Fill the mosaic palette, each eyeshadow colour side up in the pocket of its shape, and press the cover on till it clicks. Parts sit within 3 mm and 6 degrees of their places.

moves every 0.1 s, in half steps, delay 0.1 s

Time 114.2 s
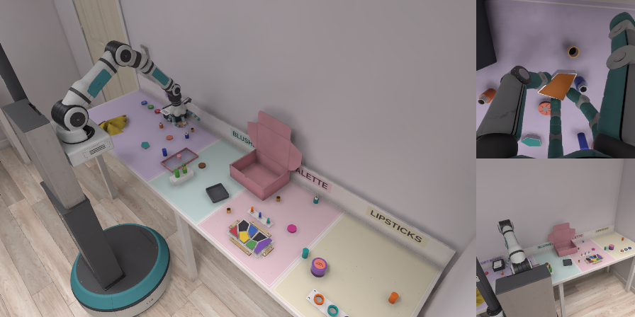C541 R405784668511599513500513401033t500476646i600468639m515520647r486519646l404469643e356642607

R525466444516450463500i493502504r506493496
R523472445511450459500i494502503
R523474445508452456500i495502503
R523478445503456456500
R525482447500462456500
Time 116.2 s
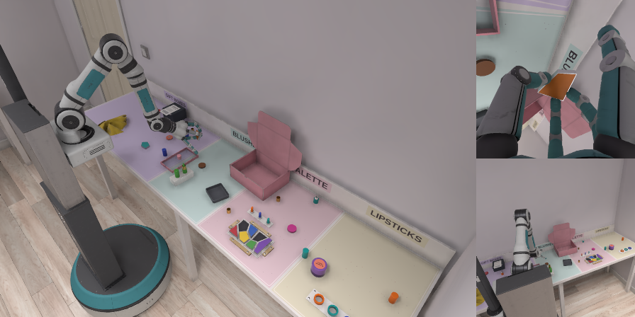C541 R436765609574558534565425487033t500476646i589471645m515520646r486519646l403468642e367630577

hold
hold
B500499500
B499494500
B496485500
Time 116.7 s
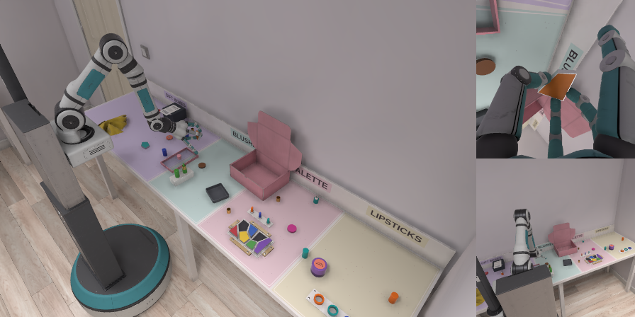C541 R436765609574558534564425486033t500476646i589471645m515520646r486519646l403468642e367630577

R501498496 B494476500
B492467500
B491460500
B489454499
B488449499
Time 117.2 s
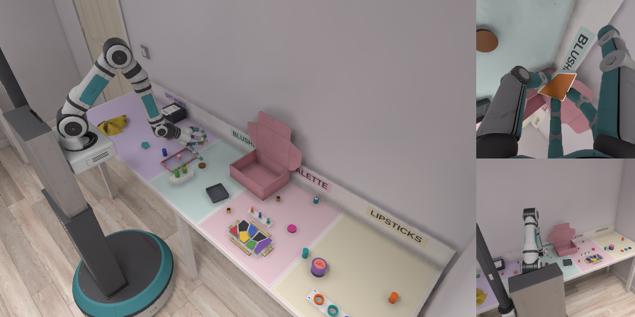C541 R447765591574558534564425486033t500476646i589471645m515520646r486519646l403468642e377630559

B487445500
B487442500
B487441499
B487442499
B487444500
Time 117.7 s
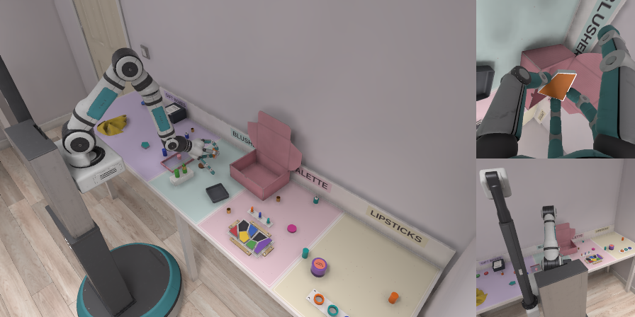C541 R462765566574558534564425486033t500476646i589471645m515520646r486519646l403468642e391630537

B487448500
B488452499
B490458499
B492465500
B494472500
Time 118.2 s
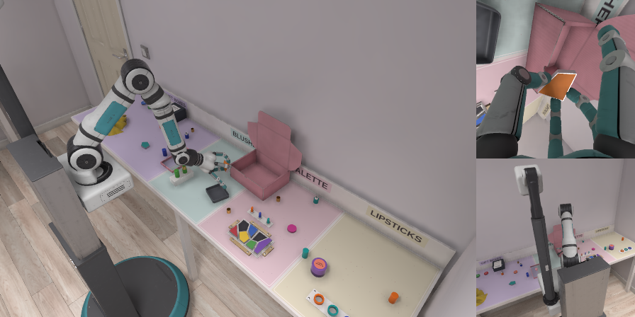C541 R478765540574558534565425486033t500476646i589471645m515520646r486519646l403468642e408630509

B496481500
B498490500
hold
hold
hold
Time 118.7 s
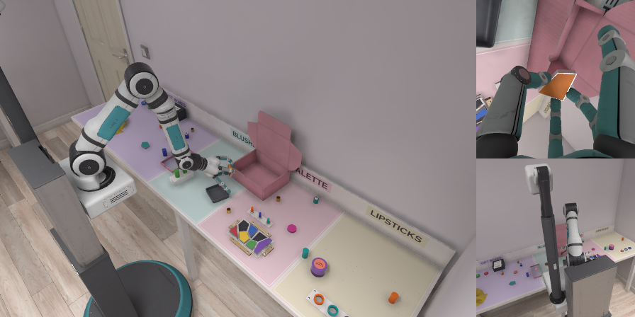C541 R481765536574558534564425486033t500476646i589471645m515520646r486519646l403468642e411630504

hold
hold
hold
hold
hold
R508500483499502499500r506494496
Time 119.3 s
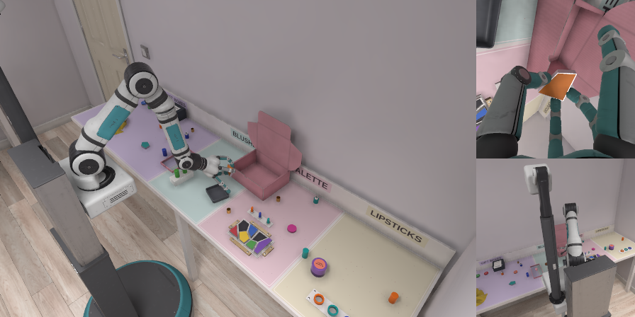C541 R481765536574558534564425486033t500476646i589471645m515520646r486519646l403468642e411630504

R517504464496504499500
R529506442484500494500
R535508426470494489500
R538508423457486485500
R535508429447478487500
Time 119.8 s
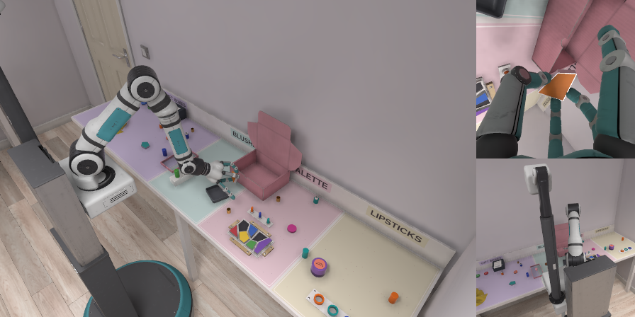C541 R488767522577558526560420501033t500476646i589471645m515520646r486519646l402468642e416632497

R533506435443472494500
R530504438442470501500
R529502442445470509500
R529504445447470519500
R529504445450466525500
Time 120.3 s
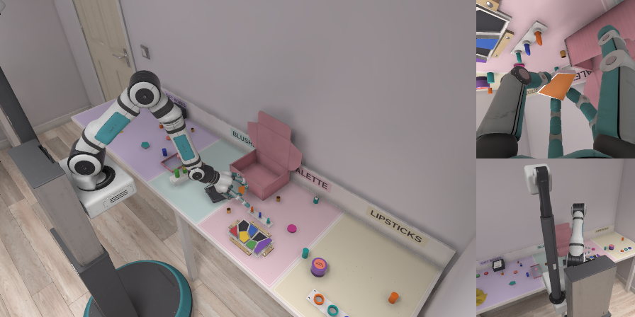C541 R497769505571569514551435557033t500476646i589471645m515520646r486519646l402468642e416630489

R527506446454464526500
R527508446457460529500
R528510449462458530500
R526510451467460530500
R521512454474462528500
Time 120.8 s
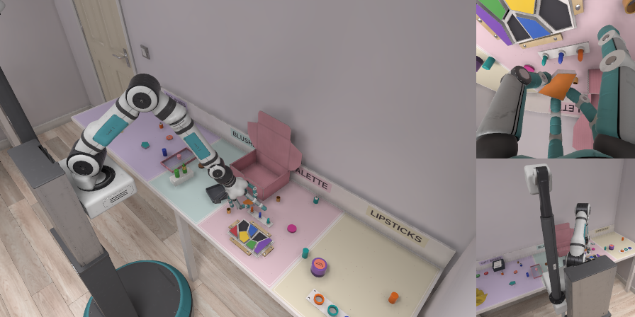C541 R505772490547588504533478592033t500476646i589471645m515520646r486519646l402468642e419633483

R521514454479458529500
R523520451480452531500
R526530448483450533500
R529542445487450537500
R526554448492458536500
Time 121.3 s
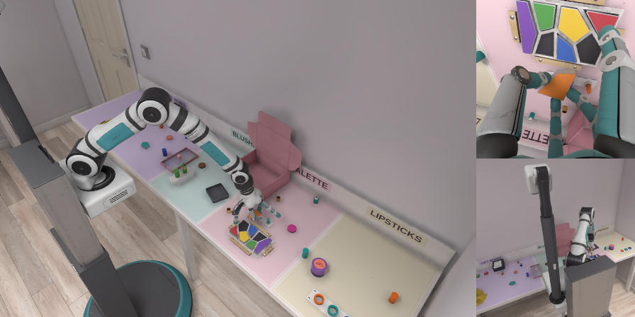C541 R511779477517599500493501600033t500476646i589471645m515520646r486519646l402468642e430648476

R519564458498472526500
R512560473501484514500
R504544487
R498524496
R497508500
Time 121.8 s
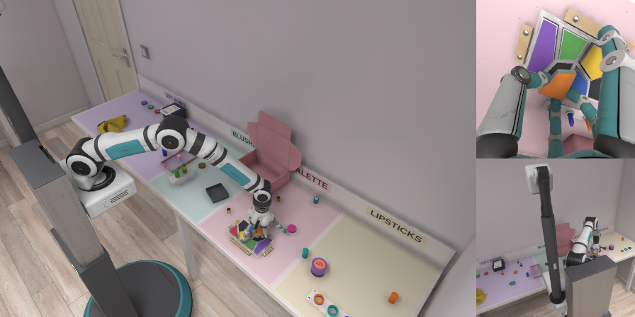C541 R515795468499600500474499596033t500476646i589471645m515520646r486519646l402468642e438665473

hold
hold
hold
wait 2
R496496502
hold
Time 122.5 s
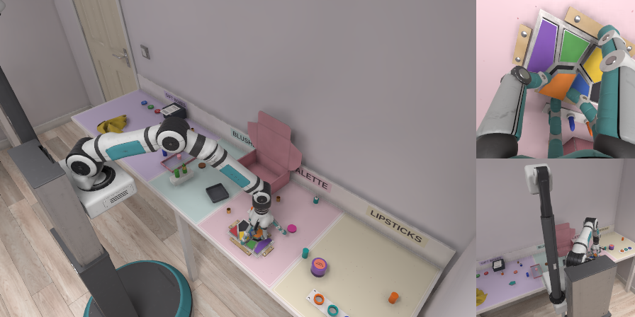C541 R515795469500600500474500597033t500476646i589471645m515520646r486519646l402468642e438665473

hold
hold
R500502500
R500506500500502500500
R500510500
R499508499
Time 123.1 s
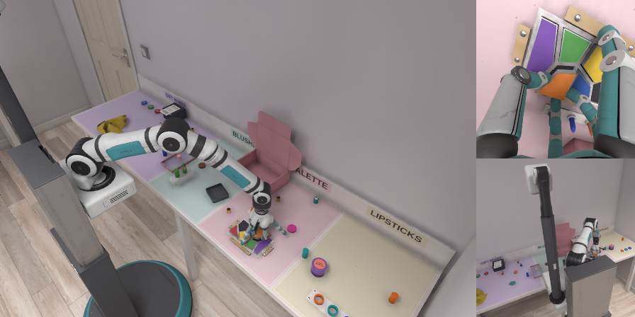C541 R515797469500600500475500597033t500476646i589471645m515520646r486519646l402468642e439667473

R497504500
hold
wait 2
Rt500496500i503499498m502502500r498502500
Rt500496499i505498497
Rt500496499i506498497m502502500r498502500
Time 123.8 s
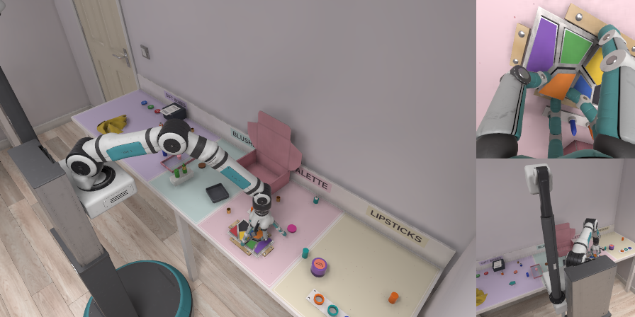C541 R515798469500600500475500597037t500473646i592470644m516521646r485521646l402468642e439667473

Rt500496500i506498497m501503500r499503500
Rt500499501i505498497m501503500r499502500
Ri503499498
Ri502499498
Ri503499498
Ri503499497
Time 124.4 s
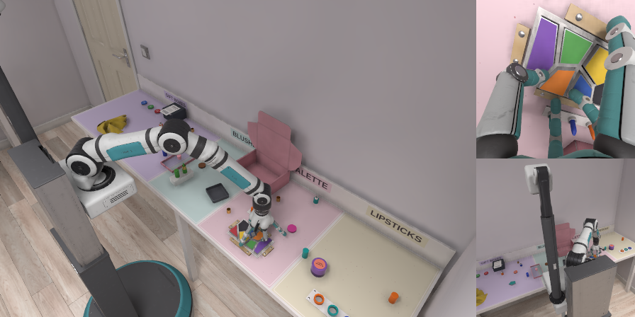C541 R515798469500600500475500597042t500471646i598468640m518524646r484523646l402468642e439667473

Ri504499497
Ri504499497
Ri505498496
R497494500t500497500i508497494m501501500r498502500l484495487
R496478502t500493500m503504500r496505500
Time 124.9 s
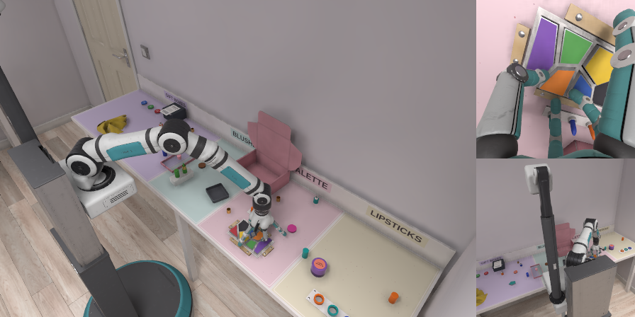C541 R515798469500600500475500597043t500471646i606465634m518525646r483523646l399467640e439667473

R493458507500500497500t500490500i505499496m505506500r494508500
R480438528499496486500t500491500i504499497m505507500r494508500l496499496
R464430548497492473500l499499499
R454438559498492463500
R452454559501492457500
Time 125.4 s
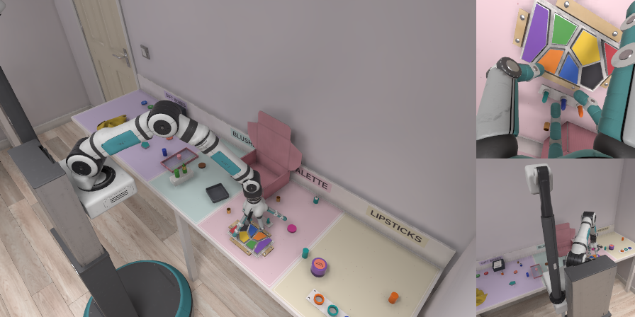C541 R509783478519598500471506596064t500460646i613463629m523532646r476532646l387463629e429645478

R452464559504492455500
R449466562505492450500
R446468565506492449500
R441470570511492450500
R435470579516490450500
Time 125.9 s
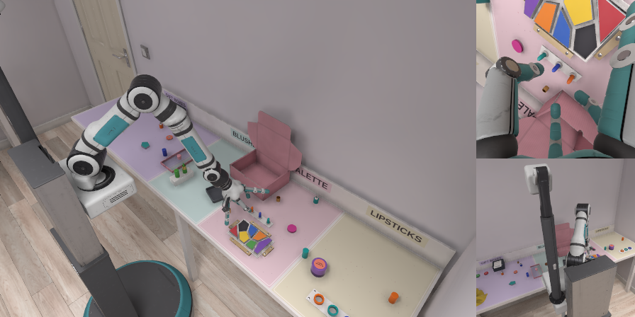C541 R498774494557582506469515594065t500459646i613463629m523533646r476533646l387463629e418632484

R430470585517490458500
R426470589516488477500
R425472591515486492500
R423474592516486501500
R422476591514486505500
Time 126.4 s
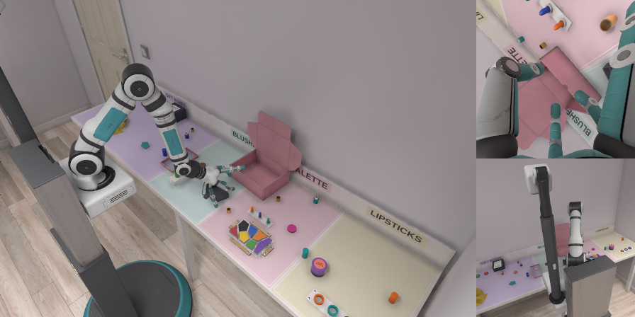C541 R476765521573564525461508592065t500459646i613463629m523533646r476533646l387463629e409626498

R422478591516484506500
R420482593514484508500
R419484591514482508500
R417486590514482508500
R419488588512482508500
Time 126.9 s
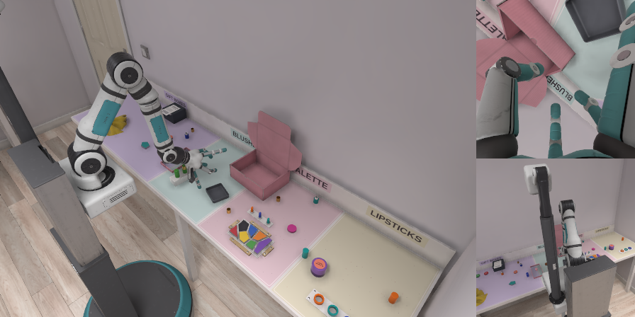C541 R453760547564564544448493585065t500459646i613463629m523533646r476533646l387463629e397621508

R419490588510480509500
R416492589512480511500
R415494587512482511500
R415496587510482512500
R416498586510480512500
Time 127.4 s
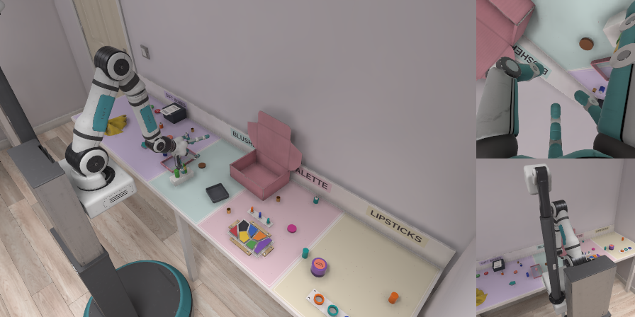C541 R432759570551564558437481575065t500459646i613463629m523533646r476533646l387463629e387619516

R414500584510480512500
R413504583508482512500
R413506583506484514500
R411508582506484514500
R410510580506484514500
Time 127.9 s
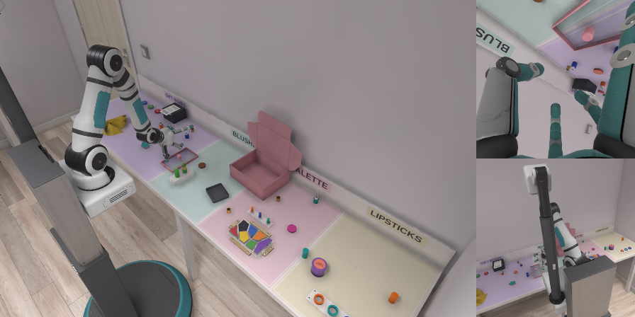C541 R407760595533564569429468563065t500459646i613463629m523533646r476533646l387463629e377621526

R410514580505484515500
R410518577502486515500
R413520574492488514500
R417520570472488515500
R424522566457488517500
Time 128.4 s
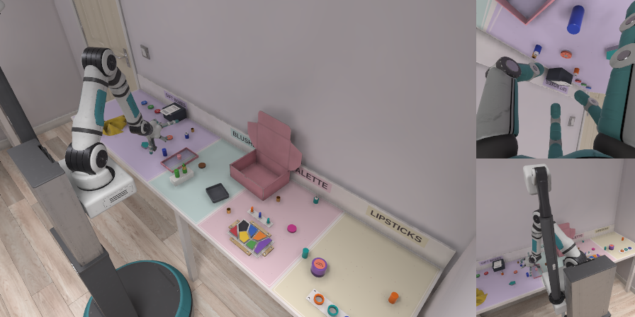C541 R379766619513573567427461556065t500459646i613463629m523533646r476533646l387463629e364627537

R430522561451490515500
R434526554448492509500
R437530548448492506500
R440534542452492505500
R445538539453494503500
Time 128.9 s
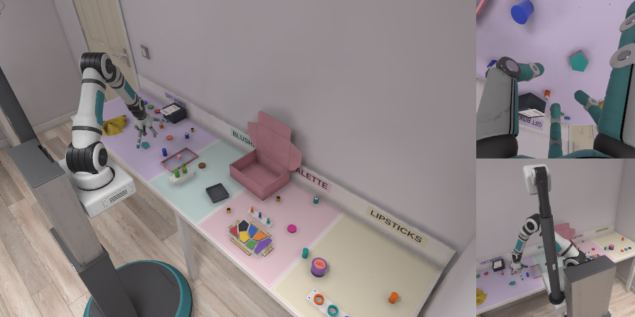C541 R361775633502596527425484564065t500459646i613463629m523533646r476533646l388463629e357638549

R449546535458494502500
R453560530466494501500
R464564521479494502500
R483552509490496502500
R496530502
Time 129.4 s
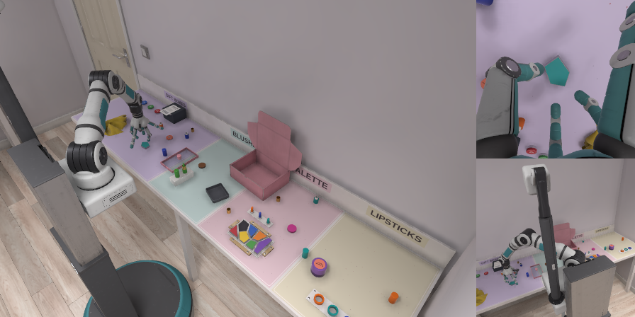C541 R350790640500600500422500563065t500459646i613463629m523533646r476533646l387463629e352660561

R500512497
hold
hold
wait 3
R501496496
hold
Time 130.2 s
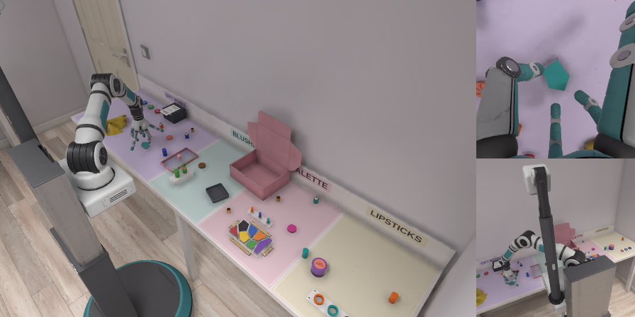C541 R350793640500600500422500562065t500459646i613463629m523533646r476533646l387463629e352664562

R503498497
hold
hold
R500506497501502499500
R500516497501504499500
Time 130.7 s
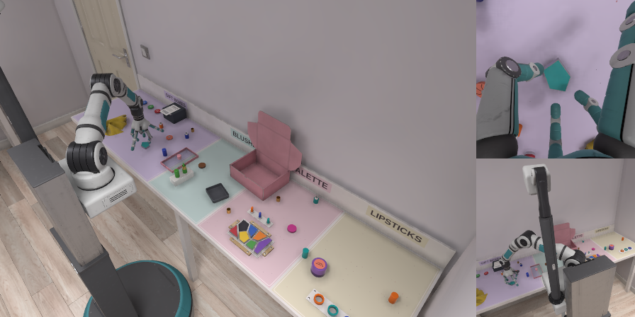C541 R351793640500600500422500562065t500459646i613463629m523533646r476533646l387463629e352664562

R500526497500504500500
R500530497
R500524497
R500518497
hold
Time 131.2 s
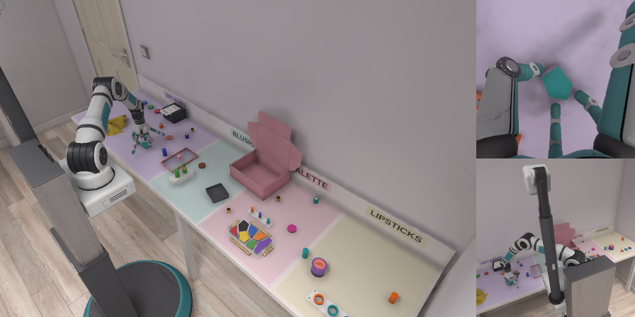C541 R351800640500600500423500564065t500459646i613463629m523533646r476533646l387463629e352669564

hold
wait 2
R500498497t500503500m498498500r502498500
Rt500504500m498496500r502497500
Rt500504500m498496500r502497500
Rt500504500m498496500r502497500
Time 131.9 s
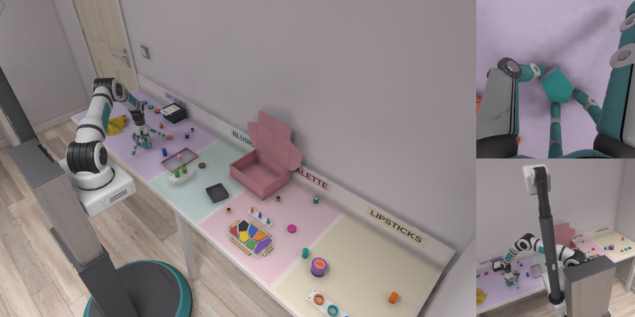C541 R351801640500600500423500564061t500462646i613463629m522531646r477531646l387463629e352670564

Rt500504500m497497500r502497500
Rt500504500m497497500r502497500
Rt500504500m497497500r502497500
Rt500499500m501500500r502497500
Rt500502499m499498499r501500500
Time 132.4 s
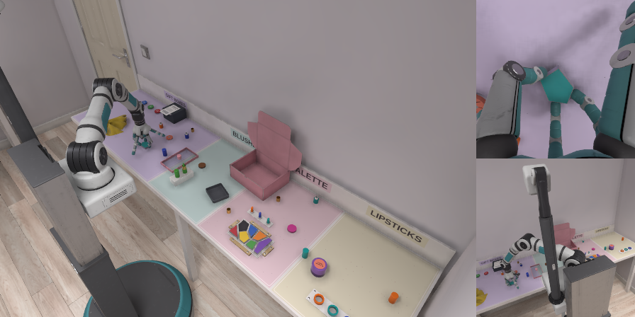C541 R351801640500600500423500564052t500467647i613463629m519527647r480527646l387463629e352670564

Rt500506498i499500501m497495498r502497499l501501501
Rt500511496i495501504m494493497r504494497l505502504
Rt500512496i493502506m493492497r505493497l507503506
R501486496m494491497r505493497l506502505
R501468496i494502505l506502505
R511444491506502500500i494502505m494491496r506493497l506502505
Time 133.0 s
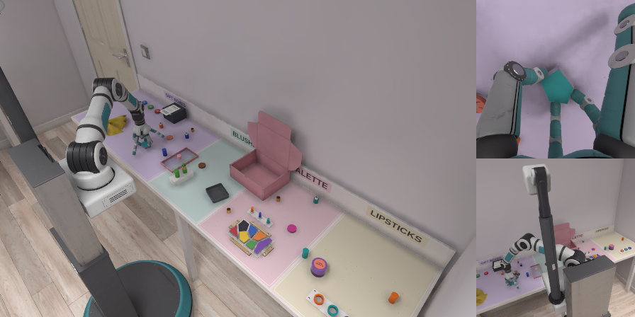C541 R351801640500600500423500564049t500468646i607465634m519527647r480527646l394465635e352669564

R526424480513504501500i494502505l506502504
R538420470524506500500i495502504l506502504
R548432463535506500500i498501502
R549444458542506498500l505502503
R555450455547508497500
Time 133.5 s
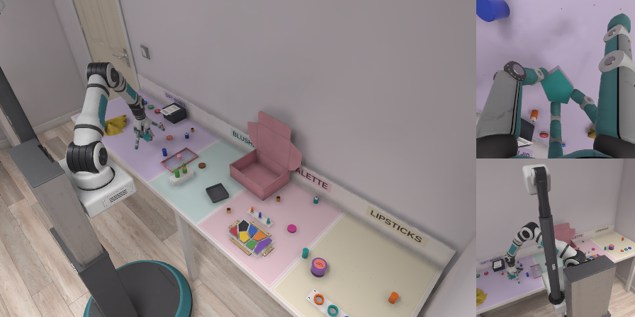C541 R358783635500598518426488566049t500468646i600467640m519527647r481527646l402468641e356646554

R560454449551508495500
R566458446552508491500l503501502
R570462442552508488500
R575466439550510487500
R578466433538512486500
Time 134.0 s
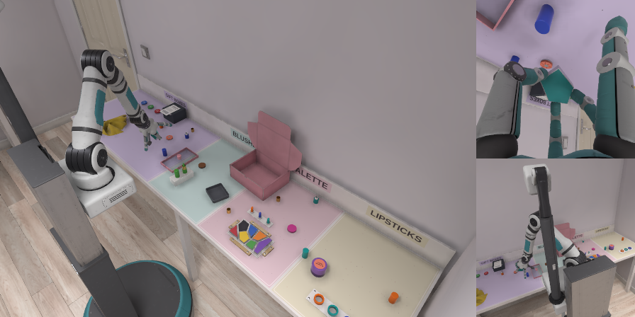C541 R378770621511576564429461558049t500468646i598468641m519527647r481527646l407470644e365629539

R585466426522512485500l499500499
R590470423508514486500
R590474420501516487500
R589480418497516489500l502500501
R587484417494516489500
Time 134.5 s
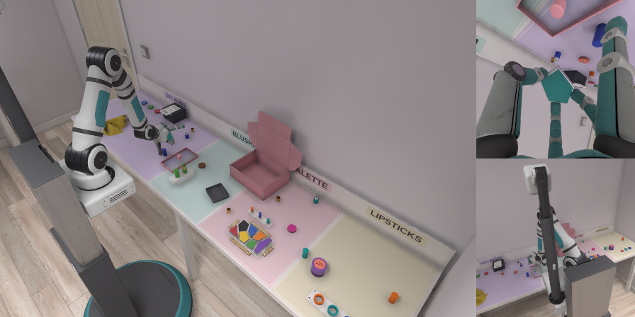C541 R400762603526564572431461560049t500468646i598468641m519527647r481527646l407470644e373624531

R587486417494518489500
R587490414495520490500
R584494411495520490500
R583498410493520490500
R583500410493520490500
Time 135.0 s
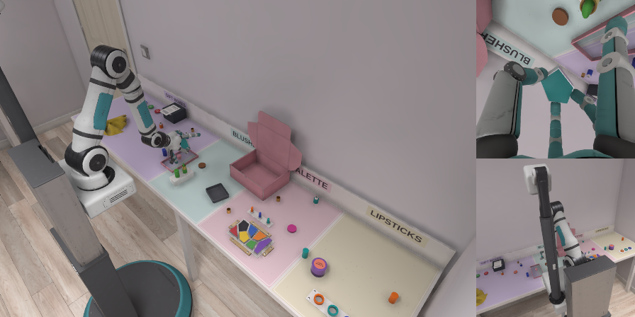C541 R424759579544564563438470573049t500468646i598468641m519527647r481527646l409470645e383620520

R581504409493520490500
R579508405491522492500
R578510406491522492500
R578512406491520492500
R577516405490520493500
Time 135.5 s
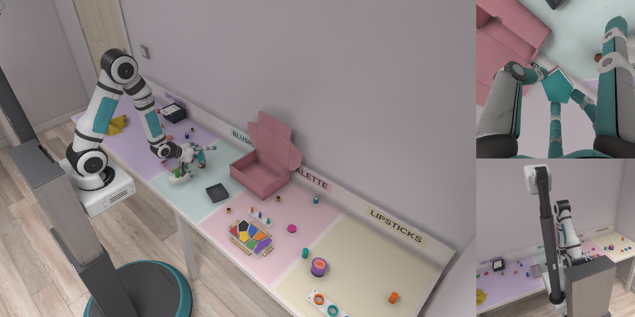C541 R449761551561564547453481586049t500468646i598468641m519527647r481527646l409470645e397621509

R574518405490522493500
R572520404488522495500
R571524405487520499500
R570528404486518503500
R566526411484516518500
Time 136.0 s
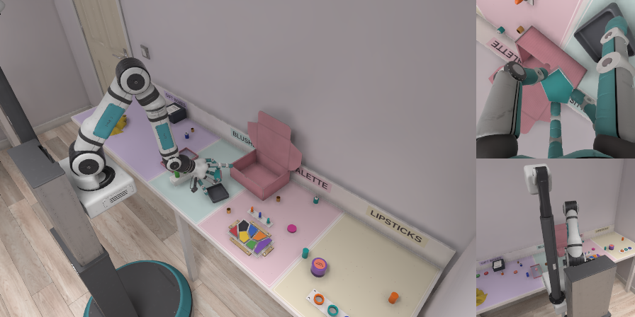C541 R470767524570566528469492595049t500468646i598468641m519527647r481527646l409470645e410626498

R559526418482516535500
R556524424481514545500
R552528428482514552500
R551530427485514554500
R549536429490512556500
